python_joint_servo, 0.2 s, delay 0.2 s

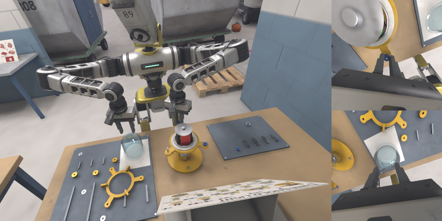R joints 112 47 -109 119 -78 81 -102, 378 -168 159, 0 0 -100, -17 -98 0, 45. L joints 109 29 -106 113 -77 78 42, 375 76 153, 1 0 -100, -62 -78 0, 16. Torso joints 369. Base. Camera 928 -24 676, -78 6 -63, 16 98 -10
right.servo_j([1.948, 0.817, -1.897, 2.070, -1.367, 1.409, -1.772])
right.gripper.move(0.045)
left.servo_j([1.906, 0.512, -1.853, 1.975, -1.348, 1.354, 0.726])
left.gripper.move(0.016)
torso.move(0.369)
base.move(0.000, 0.000, 0.000)

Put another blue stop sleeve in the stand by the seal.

left.servo_j([1.875, 0.502, -1.874, 1.968, -1.374, 1.337, 0.729])
left.gripper.move(0.027)
